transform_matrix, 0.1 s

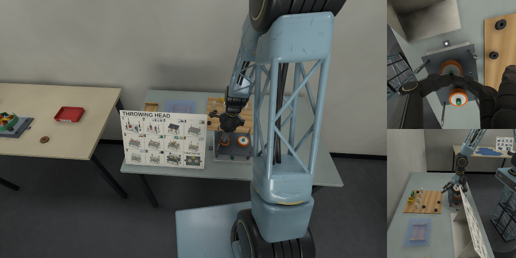R 547 -42 942, 0 1 -100, 88 -47 0, 0, tips 0 -12 158, 30 121 160, 0 8 161, -30 123 158. Base. Camera 15 194 1714, 61 -8 -79, -12 -99 0
matrix: 0.467 0.884 -0.002 0.547 0.884 -0.467 0.005 -0.042 0.004 -0.005 -1.000 0.942; gripper: 0.000; thumb: 0.000 -0.012 0.158; index: 0.030 0.121 0.160; middle: 0.000 0.008 0.161; ring: -0.030 0.123 0.158
base: 0.000 0.000 0.000

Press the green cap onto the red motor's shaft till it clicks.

matrix: 0.467 0.884 -0.002 0.547 0.884 -0.467 0.005 -0.042 0.004 -0.005 -1.000 0.941; thumb: 0.000 -0.011 0.157; index: 0.030 0.118 0.162; middle: 0.000 0.004 0.159; ring: -0.030 0.116 0.164
